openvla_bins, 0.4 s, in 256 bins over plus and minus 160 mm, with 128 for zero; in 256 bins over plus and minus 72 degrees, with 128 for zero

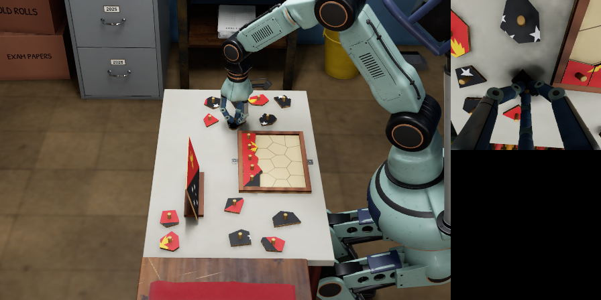R 33 -98 1870, -1 75 66, -39 60 -69, 6, tips 0 -10 148, 10 6 148, -11 6 148. Base. Camera 1178, 1 -75 -66

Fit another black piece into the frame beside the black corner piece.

128 123 123 128 128 128 0 128 137 124 116 122 121 140 122 121 128 128 128
